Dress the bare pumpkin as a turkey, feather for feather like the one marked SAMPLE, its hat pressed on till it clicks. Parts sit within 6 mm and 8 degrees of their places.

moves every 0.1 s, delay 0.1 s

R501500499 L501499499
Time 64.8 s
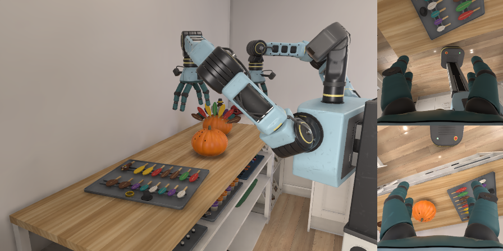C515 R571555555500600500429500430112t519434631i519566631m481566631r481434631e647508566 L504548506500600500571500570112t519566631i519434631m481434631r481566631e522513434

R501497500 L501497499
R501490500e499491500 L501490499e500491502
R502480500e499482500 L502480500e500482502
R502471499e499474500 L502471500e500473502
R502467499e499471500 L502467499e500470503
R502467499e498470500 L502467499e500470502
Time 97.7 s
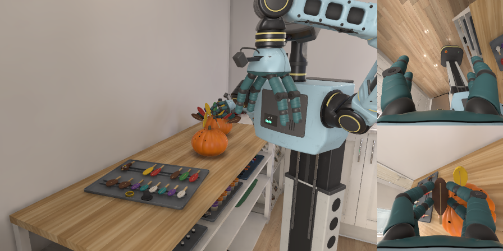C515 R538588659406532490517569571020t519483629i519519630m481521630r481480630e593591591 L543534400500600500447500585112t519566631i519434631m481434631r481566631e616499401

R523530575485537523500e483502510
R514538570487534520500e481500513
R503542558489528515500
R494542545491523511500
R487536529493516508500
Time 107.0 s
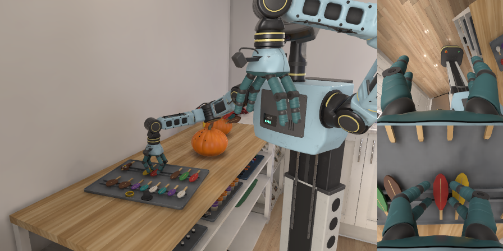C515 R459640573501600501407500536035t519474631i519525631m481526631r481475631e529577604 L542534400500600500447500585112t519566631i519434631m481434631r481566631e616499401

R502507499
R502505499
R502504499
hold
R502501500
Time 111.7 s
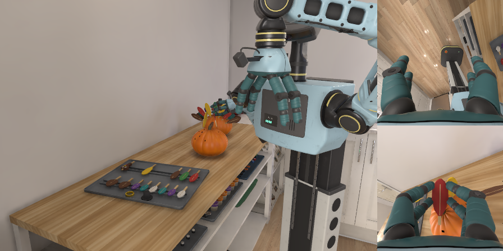C515 R538586663405527516529557577018t519483630i519517630m481521631r481479631e593597583 L543534400500600500447500585112t519566631i519434631m481434631r481566631e616499401

R492528551500525522500
R483529531500517515500t499516494i501474487m501467483r501533483
R480525516499510509500
R484517505
R491509501499503502500
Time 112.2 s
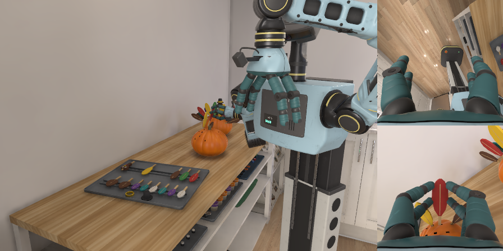C515 R537593683411501545534567566018t519483630i519517630m481521631r481479631e580604582 L542534400500600500447500585112t519566631i519434631m481434631r481566631e616499401

Rt499510497i501482493m501475489r501525489
Ri501483493m501476489r501524489
Ri501483493m501475489r501525489
Ri501483493m501475489r501525489
hold
hold
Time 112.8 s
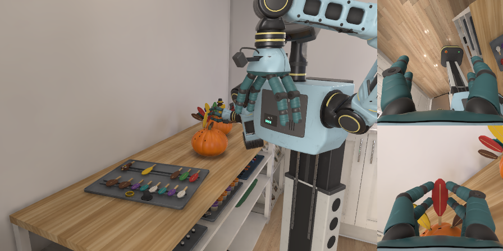C515 R535596683412500548535568565019t518482630i519518630m481521631r481478631e578605581 L542534400500600500447500585112t519566631i519434631m481434631r481566631e616499401

R501500499
R501502497500499500500
R501503496
R500504496
R499504496
R498505495
R498505495
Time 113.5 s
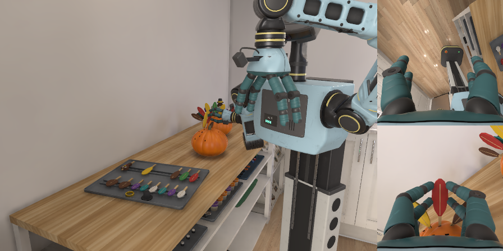C515 R535597682412500547534568565019t518482630i519518630m481521631r481478631e578606581 L542534400500600500447500585112t519566631i519434631m481434631r481566631e616499401

R498505495
R498505495i501483494m501474489r501526489
R498506495
R498506495
R498506495i501483493m501474489r501526489
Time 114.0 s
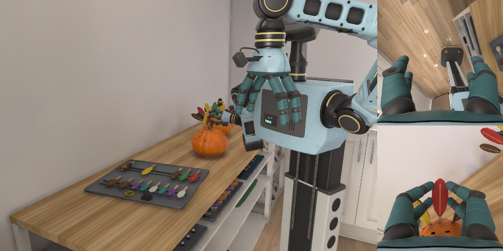C515 R534599680412500547534568565019t518482630i519518630m481521631r481478631e577607578 L542534400500600500447500585112t519566631i519434631m481434631r481566631e616499401

R498505495
R498505495500499499500i501483493m501474489r501526489
R498505495t500510497i501483493m501474489r501526489
R498505495i501483493m501474488r501526488
R499504496
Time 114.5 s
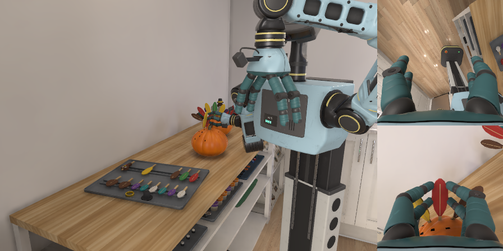C515 R533601678411500546534568565019t519482630i519518630m481521631r481478631e577608577 L542534400500600500447500585112t519566631i519434631m481434631r481566631e616499401

hold
hold
hold
Rt499509498i501485495m501478491r501522491
Rt500504499i500494498m500490497r500510497
Rt500499500i500501500m500501500r500499500
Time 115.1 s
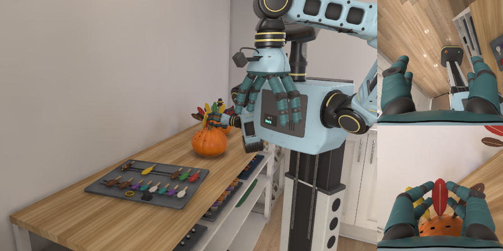C515 R532602677411501546534568565019t519482631i519518631m481521631r481478631e577608576 L542534400500600500447500585112t519566631i519434631m481434631r481566631e616499401

Rt500497500i500503500m500503500r500497500
Rt500495500i500504500m500504500r500496500
hold
hold
Ri500502500r500501500
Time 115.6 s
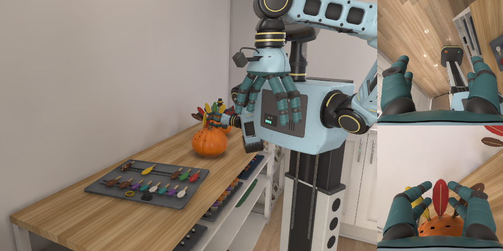C515 R532602677411501546534568565029t519477631i519522631m481525631r481474631e577608576 L542534400500600500447500585112t519566631i519434631m481434631r481566631e616499401

Rt500499500i500502500r500501500
R502500499t500498500i500502500
R504500498i500502500
R509500496
R513499493m500499500
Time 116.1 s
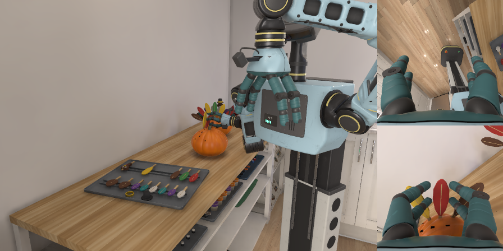C515 R533602677411501546534568565033t519475631i519525631m481526631r481475631e577608576 L542534400500600500447500585112t519566631i519434631m481434631r481566631e616499401

R515490481503496494500
R515478467507491487500e522498486
R505467450512483477500
R492463437516475470500
R477468429517468465500
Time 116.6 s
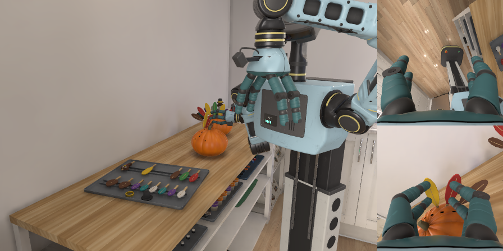C515 R537596666408511538537557573034t519475631i519525631m481525631r481475631e583608571 L542534400500600500447500585112t519566631i519434631m481434631r481566631e616499401

R467477426517463463500
R460490426516460463500
R456500426515459463500
R455511425515458464500
R455518424515457466500
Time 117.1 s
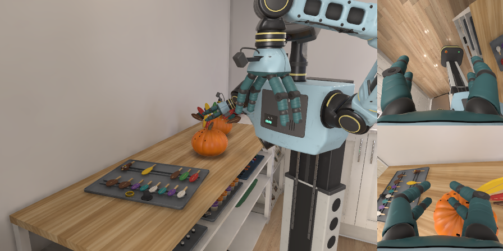C515 R523590637414552501515523596034t519475631i519525631m481525631r481475631e595601574 L542534400500600500447500585112t519566631i519434631m481434631r481566631e616499401

R456525423515456468500e493483535
R457530423515455470500e485485538
R460534422516456473500e479487538
R462537421518456476500
R466540420520457479500
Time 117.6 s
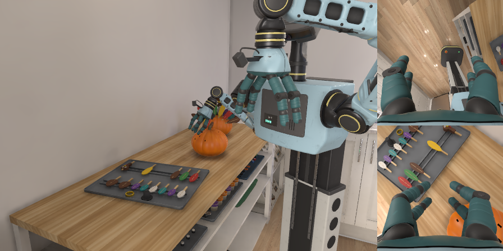C515 R507602607451584476465506593034t519475631i519525631m481525631r481475631e593594587 L542534400500600500447500585112t519566631i519434631m481434631r481566631e616499401

R469541420522457481500
R474542420523458483500
R478541421523459484500
R484540428521463486500
R490537439519468488500
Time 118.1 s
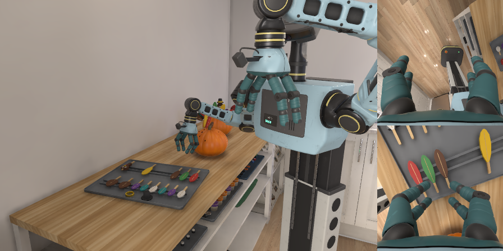C515 R496619576486598486421498561034t519475631i519525631m481525631r481475631e576589603 L542534400500600500447500585112t519566631i519434631m481434631r481566631e616499401

R495533456514476491500
R499528471509482493500
R501520484
R501511492502494498500e487495502
Re495496502
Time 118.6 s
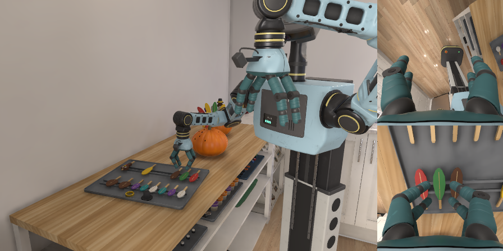C515 R494630561500600500407500536034t519475631i519525631m481525631r481475631e554584608 L542534400500600500447500585112t519566631i519434631m481434631r481566631e616499401

hold
R501500500
hold
hold
R501508500499500500500
R502516501
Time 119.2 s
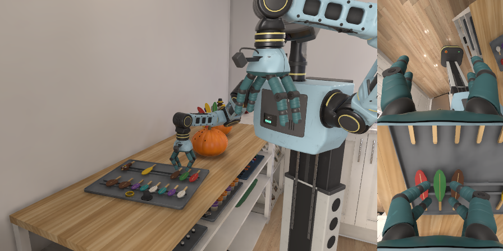C515 R494631561500600500406500534034t519475631i519525631m481525631r481475631e553583608 L542534400500600500447500585112t519566631i519434631m481434631r481566631e616499401

R502523501
R502524501
R501523500
R501519500
R501515500
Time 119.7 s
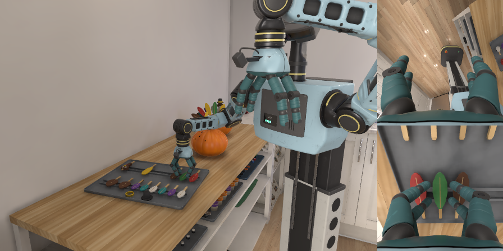C515 R494640561500600500406500534034t519475631i519525631m481525631r481475631e554584608 L542534400500600500447500585112t519566631i519434631m481434631r481566631e616499401

R501510500
R501506500
hold
hold
hold
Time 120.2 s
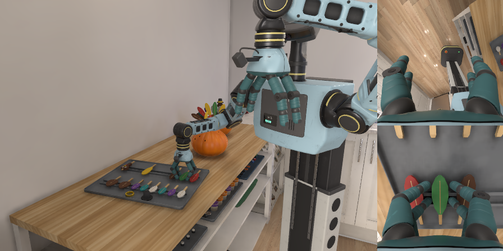C515 R494643561500600500406500534034t519475631i519525631m481525631r481475631e555584607 L542534400500600500447500585112t519566631i519434631m481434631r481566631e616499401

R501500500t500504500i500496500m500495500r500505500
hold
Rt500504500i500496500m500495500r500505500
Rt500504500i500496500m500499500r500500499
Rt499500500i500499500m500498499r500502499
Rt500507497i500488496m500485495r500514495
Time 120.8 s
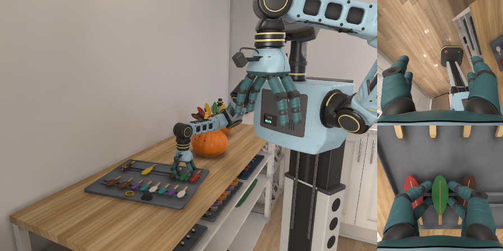C515 R494643561500600500406500534027t519479631i519522631m481522632r481477631e555585607 L542534400500600500447500585112t519566631i519434631m481434631r481566631e616499401

Rt500515494i500476490m500474489r500526490
Rt500521491i500469485m500467484r500533485
Rt500519492
R501496500
R501493500t499512496i500479491m500475489r500524490
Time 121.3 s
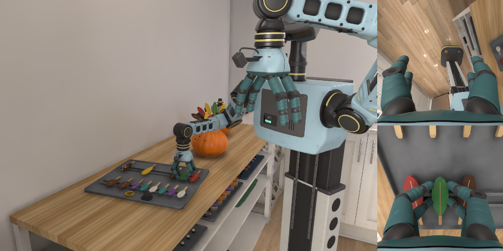C515 R494643561500600500406500534021t519482629i519519630m481521631r481479631e555585607 L542534400500600500447500585112t519566631i519434631m481434631r481566631e616499401

R501488500t499511497i500480492m500476490r500523491
R501485501
R501482501
R501482500
R501486500
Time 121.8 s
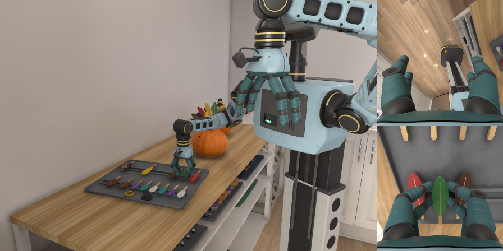C515 R494638561500600500406500534022t519481630i519519630m481521631r481479631e555584608 L542534400500600500447500585112t519566631i519434631m481434631r481566631e616499401

hold
hold
hold
hold
R500487509497506503500
R498473521494511506500
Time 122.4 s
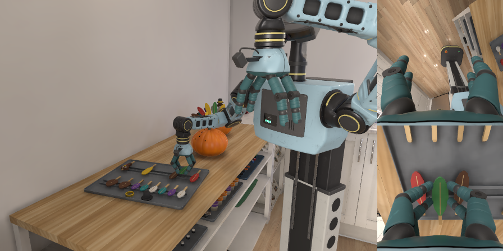C515 R494636561500600500406500534022t519481630i519519630m481521631r481479631e554584608 L542534400500600500447500585112t519566631i519434631m481434631r481566631e616499401

R497460539488519511500
R497453555484524515500t500514495i500477490m500473488r500527488
R499451568482529519500t500516494i500475489m500470486r500530487
R501450575483531523500t500518492i500472486m500467483r500532484
R505450578485532526500
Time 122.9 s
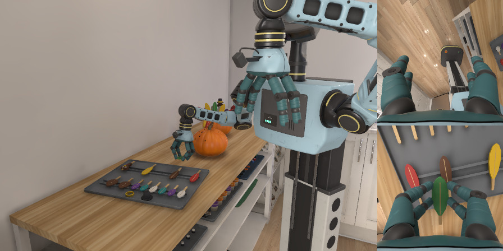C515 R492622575484598485417495556021t519481630i519519630m481521631r481479631e571587605 L542534400500600500447500585112t519566631i519434631m481434631r481566631e616499401

R510451578487532529500t499517493
R515451577489533533500r500532484
R520452576491533536500
R525454575492534539500
R530457574493534541500
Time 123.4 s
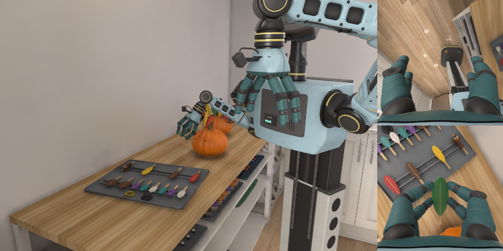C515 R493602604441579483453484586021t519482629i519519630m481521631r481479631e589594590 L542534400500600500447500585112t519566631i519434631m481434631r481566631e616499401

R535461573494534542500
R540465571495535542500
R544471567495535540500
R546478563494535538500
R544488557494532533500m500468484
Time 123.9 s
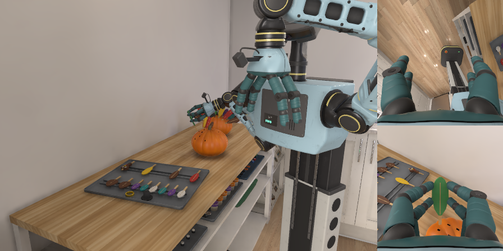C515 R505585632408536512505481598021t519482629i519519630m481521631r481479631e592604570 L542534400500600500447500585112t519566631i519434631m481434631r481566631e616499401

R539496549495528528500
R528505539496522521500
R518511528497516515500
R509511518498510510500
hold
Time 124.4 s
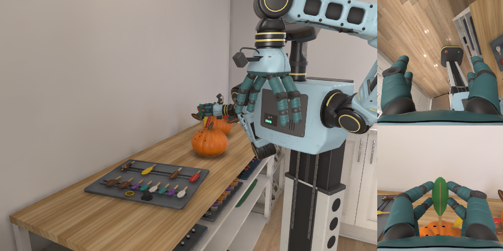C515 R518583651410505543543496590021t519482629i519519630m481521631r481479631e585609559 L542534400500600500447500585112t519566631i519434631m481434631r481566631e616499401

Rt499514495i500475488m500471486r500529486
Rt499510497i500480492m500476490r500524490
hold
hold
hold
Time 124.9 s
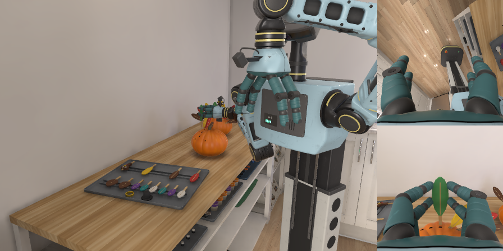C515 R519585654412501547547499588022t519481630i519519630m481521631r481479631e582610558 L542534400500600500447500585112t519566631i519434631m481434631r481566631e616499401

hold
hold
R500500501
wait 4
R501502500
R502504500
R502506500
R501507500
R501508500
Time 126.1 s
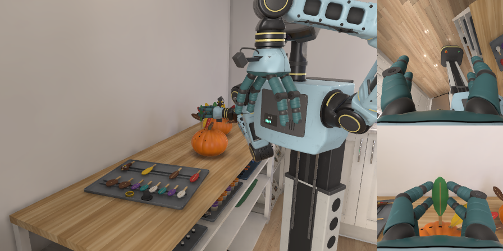C515 R519585654412501547547499588022t519481630i519519630m481521631r481479631e582611558 L542534400500600500447500585112t519566631i519434631m481434631r481566631e616499401

R501508500
R501508500
R501508500
R501508500
R501508501
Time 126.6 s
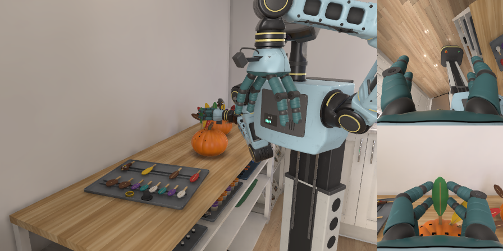C515 R519589654412501547547499588022t519481630i519519630m481521631r481479631e581611556 L542534400500600500447500585112t519566631i519434631m481434631r481566631e616499401

R500508501
R500508501
R500508500
R501508500
R501508500
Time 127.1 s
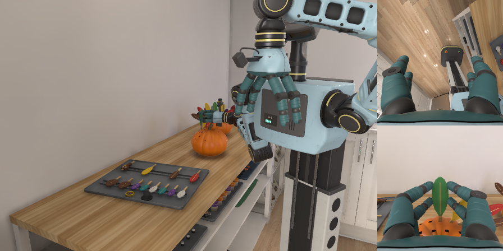C515 R519592654412501547547499588022t519481630i519519630m481521631r481479631e581611556 L542534400500600500447500585112t519566631i519434631m481434631r481566631e616499401

R501508500
R501506500
hold
hold
hold
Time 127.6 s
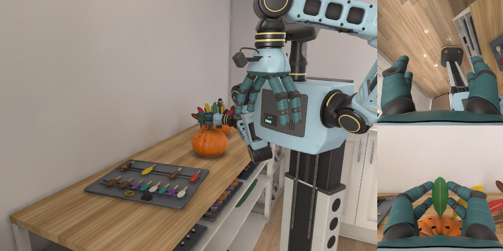C515 R519594654412501547547499588022t519481630i519519630m481521631r481479631e580611555 L542534400500600500447500585112t519566631i519434631m481434631r481566631e616499401

R501500501t500510497i500482493m500478491r500522491
Rt500504499i500492498m500490497r500510497
Rt500499500i500501500m500501500r500499500
Rt500497500i500503500m500503500r500498500
Ri500503500m500503500r500497500
Rt500498500
hold
